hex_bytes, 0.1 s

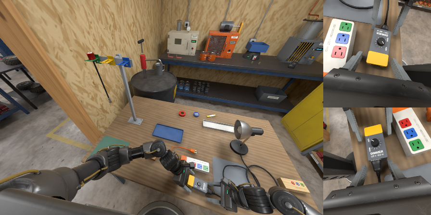R 255 713 116, -57 79 24, 38 -1 93, 60. L 162 714 163, 60 76 -26, -39 -1 -92, 81. Base. Camera 734, 0 68 73, 100 0 0

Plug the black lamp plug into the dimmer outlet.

82A7FC75480080080073E833804768800800800426800800800
